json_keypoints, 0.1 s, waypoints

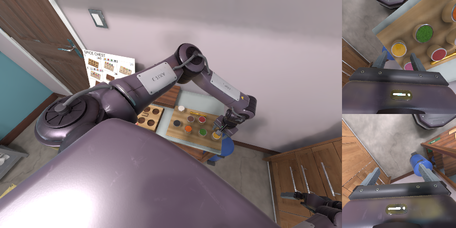R 395 -431 103, 0 0 -100, 0 100 0, 110. L 493 -10 80, 0 1 -100, 24 97 1, 65. Base. Head 40 58. Camera 109 42 726, 40 34 -85, 64 -77 0
{"right": {"points": [395.4, -430.6, 223.5, 395.1, -495.6, 103.4, 395.1, -365.6, 103.5]}, "left": {"points": [492.7, -10.8, 200.2, 503.3, 31.1, 80.5, 483.0, -51.2, 79.9]}, "base": [0.0, 0.0, 0.000], "head": [0.697, 1.021]}

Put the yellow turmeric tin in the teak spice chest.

{"right": {"points": [394.9, -430.1, 223.4, 394.8, -495.1, 103.4, 394.8, -365.1, 103.4]}, "left": {"points": [493.6, -9.5, 192.4, 502.6, 31.8, 72.4, 483.3, -50.7, 72.5]}, "base": [-0.5, 0.1, 0.000], "head": [0.689, 1.021]}
